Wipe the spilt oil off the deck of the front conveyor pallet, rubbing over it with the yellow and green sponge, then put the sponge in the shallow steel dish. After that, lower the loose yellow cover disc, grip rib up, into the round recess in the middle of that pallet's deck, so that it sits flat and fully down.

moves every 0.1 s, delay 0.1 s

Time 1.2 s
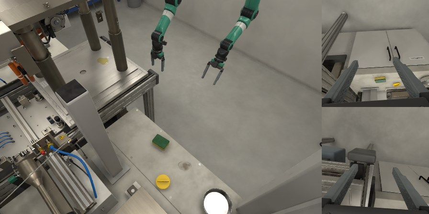C553 R494740519500600500574500433080e518636555 L579739485468588465574500433080e634652544

hold
B500502498
B499506492
B497513484
B495520476
B494527468
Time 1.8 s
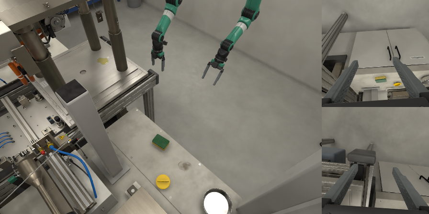C553 R496740520500600500572500430080e522636555 L580739483467588466572500430080e637652540

B493533460
B493538453
B492544446
B491549440
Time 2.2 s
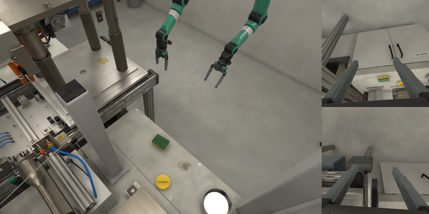C553 R504740523500600500563500422080e535636555 L582739477463588470563500422080e647652525

B490555434
B490559429
B490563424
B489565420
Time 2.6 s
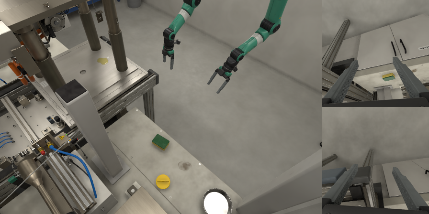C553 R517740526500600500547500412080e554636551 L585739465458588477547500412080e658652499

B489568417
B489570414
B489572413
B488573412
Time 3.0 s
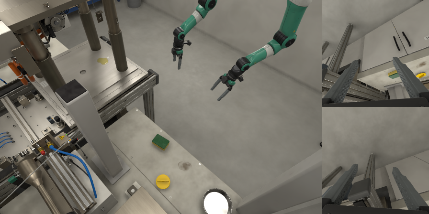C553 R533740526500600500524500403080e575636542 L585739451454588488525500403080e663652466

B488573412
B489572412
B489571414
B489569416
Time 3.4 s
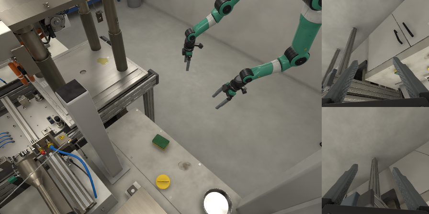C553 R550740522500600500499500400080e595636526 L581739436452588500500500400080e661652431

B489567419
B490564422
B490560427
B490555432
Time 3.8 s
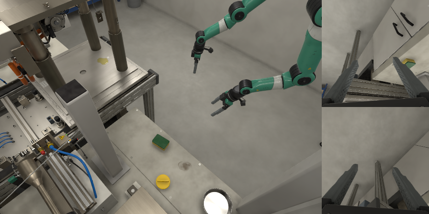C553 R564740515500600500477500403080e608636509 L574739424453588511477500403080e652652402

B491551438
B492546444
B492541451
B493534458
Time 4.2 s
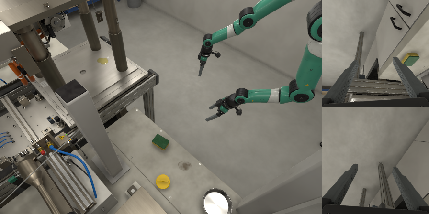C553 R573740507500600500460500408080e615636495 L568739416456588519460500408080e641652382

B494528465
B496522473
B497516481
B498509489
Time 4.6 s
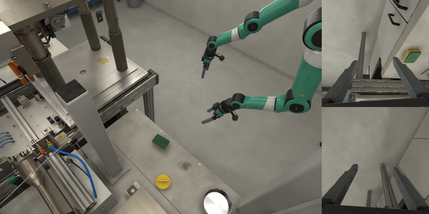C553 R577740503500600500452500412080e618636487 L563739412458588523452500412080e634652373

hold
hold
hold
hold
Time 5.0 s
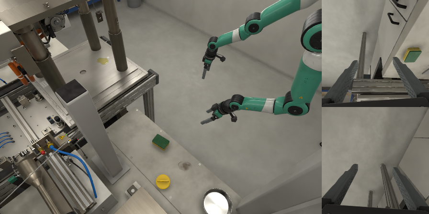C553 R578740502500600500451500413080e618636487 L563739412458588524451500413080e633652372

L488493501501500502500
L475485502502499504500
L459475502504498507500
L450470502504498509500
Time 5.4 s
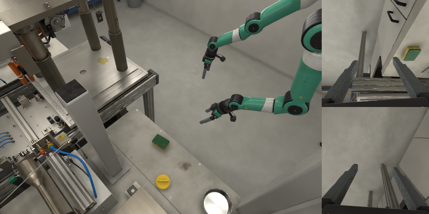C553 R578740502500600500451500413080e618636487 L558737412456586525451500413080e632652374

L444468499505498509500
L442467496505498509500
L442468491504498509500
L443470487504498509500
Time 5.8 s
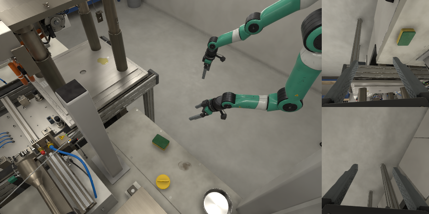C553 R578740502500600500451500413080e618636487 L540726412447580529453501412080e626654379

L443472482504497508500
L445474477504497508500
L447476471503497507500
L450479466502497506500
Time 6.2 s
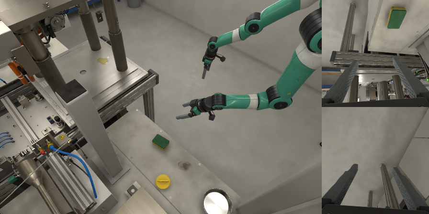C553 R578740502500600500451500413080e618636487 L520716406439573531455501410080e615655382

L452481460502497505500
L456484458502497505500
L463487461501498504500
L472491468500498503500
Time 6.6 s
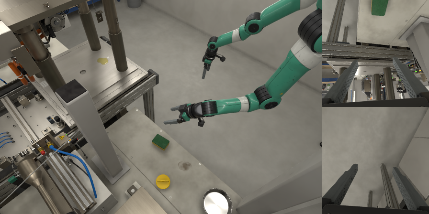C553 R578740502500600500451500413080e618636487 L504710393434568531458501409080e603654380

L483494479
hold
hold
L500500500500500500500
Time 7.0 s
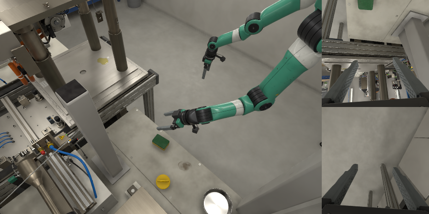C553 R578740502500600500451500413080e618636487 L499708386432567530459500409080e599653378

hold
hold
hold
R500501500e500501500 L500502500
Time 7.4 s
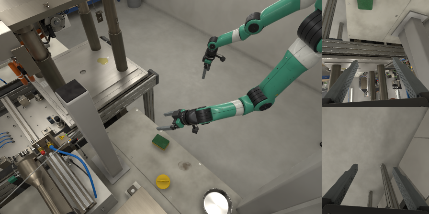C553 R578740502500600500451500413080e618636487 L499708386432567530459500409080e599653378

R500505500e500505500 L500505500e500505500
R500510500e500510500 L500510500e500510500
R500517500e500517500 L500516500e500517500
R500523500e498520501 L500523500e500522500
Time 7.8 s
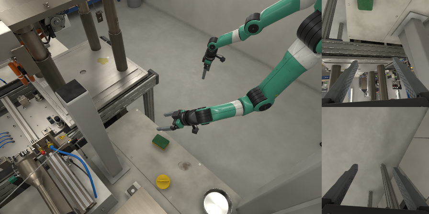C553 R578742502500600500451500413080e618638487 L499710386432567530459500409080e599655378

R500529500e494520502 L500529500e499526500
R499533500e494522502 L500533500e498527500
R499533500e497525501 L500533500e499528500
R499533500e500528500 L500532500e499528500
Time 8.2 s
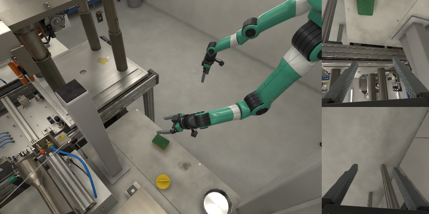C553 R578752502499600500451500413080e616646487 L499720386432567530459500409080e598665378

R499530501e500529500 L500529500e500528500
R499531501e501529500 L500529500e500528500
R499530501e501529500 L500529500e500528500
R499530500e500529500 L500530500e500528500
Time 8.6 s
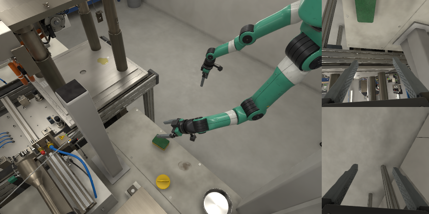C553 R578762502499600500451500413080e616656487 L499730386432567530459500409080e598675378

R499530500e500529500 L500529500e500528500
R499530500e500528500 L500528500e500528500
R499531501e501529500 L500529500e500528500
R499530501e500529500 L500529500e500528500
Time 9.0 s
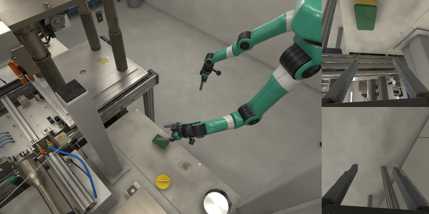C553 R578772502499600500451500413080e616666487 L499740386432567530459500409080e598685378

R499530501e501529500 L500530500e500528500
R498530500e500529500 L500529500e500528500
R498531500e500529500 L500529500e500528500
R499530500e500529500 L500529500e500528500
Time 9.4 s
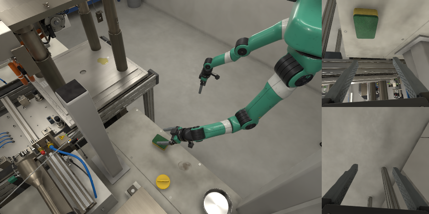C553 R578782502499600500451500413080e616676487 L499750386432567530459500409080e598695378

R499530500e500529500 L500529500e500528500
R499528501e500528500 L500528500e501529500
R499525501e503532499 L500524500e502529500
R499519501e507530497 L500518500e502524500
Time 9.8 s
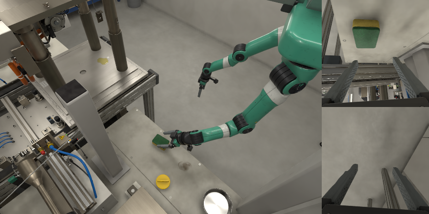C553 R578792502499600500451500413080e616686487 L499760386432567530459500409080e598705378

R500513500e506522497 L500511500e501516500
Re504510498
hold
L500501500
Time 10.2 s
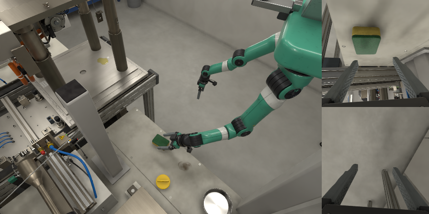C553 R578796502500600500451500413080e618692487 L499764386432567530459500409080e599709378

hold
hold
hold
L497507511499504498500
